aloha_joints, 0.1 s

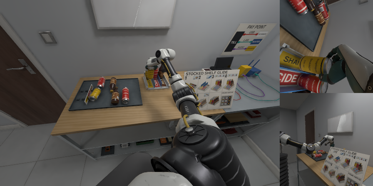R joints 41 53 71 61 -71 -70, 566 -613 180, 38 -43 -82, 74 67 0, 34, tips 14 14 124, 14 80 125, 7 45 63, -10 43 56, -22 42 51. Torso joints 357. Base. Head -40 43. Camera 70 -60 602, 54 -47 -70, -64 -77 2
[0.715, 0.923, 1.245, 1.056, -1.233, -1.215, 0.35, 0.014, 0.014, 0.124, 0.014, 0.080, 0.125, 0.007, 0.045, 0.063, -0.010, 0.043, 0.056, -0.022, 0.042, 0.051, 0.357, 0.000, 0.000, 0.000, -0.698, 0.749]

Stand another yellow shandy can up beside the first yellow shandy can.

[0.714, 0.925, 1.248, 1.057, -1.234, -1.213, 0.20, 0.015, 0.045, 0.117, 0.018, 0.051, 0.118, 0.007, 0.045, 0.063, -0.011, 0.044, 0.055, -0.021, 0.042, 0.051, 0.357, 0.000, 0.000, 0.000, -0.696, 0.749]
